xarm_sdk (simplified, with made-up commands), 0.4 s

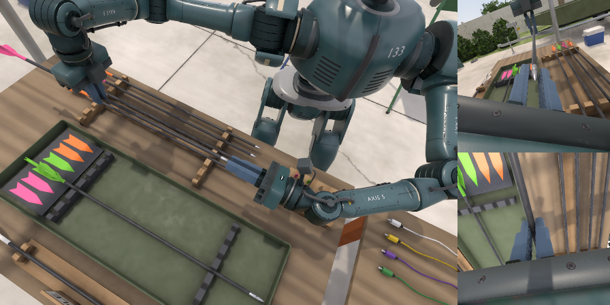R 292 -606 1019, 0 0 -100, -95 30 0, 7. L 404 -250 1022, -30 -95 0, -82 26 -51, 15. Base. Camera 664 -260 1517, -50 -1 -87, -17 98 9
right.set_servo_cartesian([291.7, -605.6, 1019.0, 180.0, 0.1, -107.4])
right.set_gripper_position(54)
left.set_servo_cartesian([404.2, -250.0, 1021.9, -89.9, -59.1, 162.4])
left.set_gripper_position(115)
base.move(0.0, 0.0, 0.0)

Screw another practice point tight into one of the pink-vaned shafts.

right.set_servo_cartesian([291.7, -605.4, 1019.3, 180.0, 0.2, -107.4])
right.set_gripper_position(0)
left.set_servo_cartesian([404.3, -249.9, 1021.8, -269.8, -66.2, -17.9])
base.move(0.1, 0.1, 0.0)
